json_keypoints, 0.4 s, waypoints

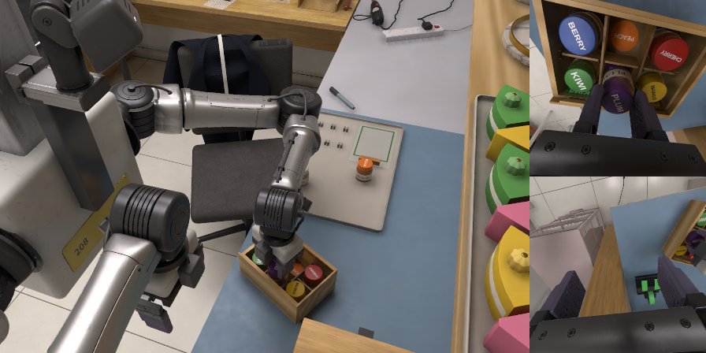R 340 -130 303, 0 0 -100, 0 100 0, 94. L 421 93 100, 0 0 -100, 89 -45 0, 37. Camera 592 -395 877, -26 66 -71, 94 34 -3
{"right": {"points": [339.8, -130.5, 423.0, 339.7, -187.5, 303.0, 339.8, -73.5, 303.1]}, "left": {"points": [421.4, 92.9, 219.7, 446.5, 80.0, 99.6, 395.8, 105.9, 99.7]}}

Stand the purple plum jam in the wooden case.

{"right": {"points": [340.1, -130.6, 423.5, 340.1, -187.6, 303.5, 340.2, -73.6, 303.5]}, "left": {"points": [421.0, 92.4, 187.8, 441.4, 82.5, 67.7, 400.4, 103.1, 67.8]}}
